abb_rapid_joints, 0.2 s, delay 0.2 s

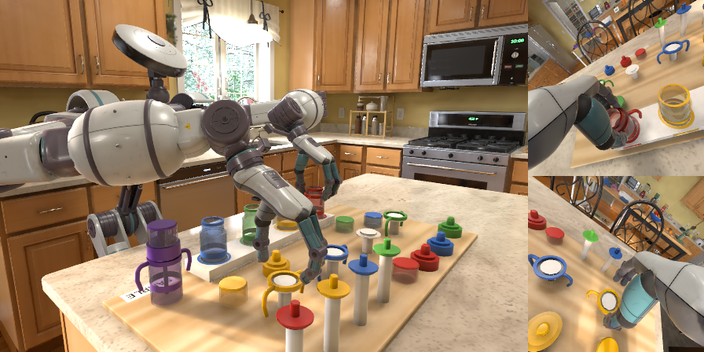R joints 115 47 -79 95 61 -72 48, 867 -221 103, -1 0 -100, 100 2 -1, 79, tips 21 8 153, 34 107 155, 9 108 154. L joints 133 57 -100 129 60 -81 85, 657 179 111, 0 -2 -100, -99 -16 0, 54, tips 22 -19 153, 33 -93 155, 9 -94 154. Torso joints 405. Base. Camera 1218 -667 373, -65 73 -21, 74 67 0
T_ROB_R: MoveAbsJ [114.7,47.5,-78.8,94.8,60.8,-72.1,48.0], vmax, fine, tool0;
T_ROB_R: g_MoveTo 79.0;
T_ROB_R: Set_thumb [21.2,8.0,153.0];
T_ROB_R: Set_index [33.5,107.1,154.9];
T_ROB_R: Set_middle [9.1,107.7,154.5];
T_ROB_L: MoveAbsJ [133.3,56.8,-99.7,128.9,60.1,-80.7,85.1], vmax, fine, tool0;
T_ROB_L: g_MoveTo 53.6;
T_ROB_L: Set_thumb [21.8,-19.5,153.2];
T_ROB_L: Set_index [33.3,-93.5,154.6];
T_ROB_L: Set_middle [8.9,-93.5,154.5];
Set_torso [405.0];
Set_base [0.0,0.0,0.0];

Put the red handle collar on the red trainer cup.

T_ROB_R: MoveAbsJ [114.1,47.4,-79.0,94.9,60.1,-71.7,48.2], vmax, fine, tool0;
T_ROB_R: g_MoveTo 72.0;
T_ROB_R: Set_thumb [21.2,13.0,153.0];
T_ROB_R: Set_index [33.5,104.1,154.9];
T_ROB_R: Set_middle [9.1,103.7,154.5];
T_ROB_L: MoveAbsJ [133.1,56.8,-99.7,128.9,59.9,-80.6,85.2], vmax, fine, tool0;
T_ROB_L: g_MoveTo 38.9;
T_ROB_L: Set_thumb [21.8,-25.0,152.7];
T_ROB_L: Set_index [32.8,-90.5,154.1];
T_ROB_L: Set_middle [8.9,-90.5,154.0];
Set_base [0.0,-0.1,0.0];
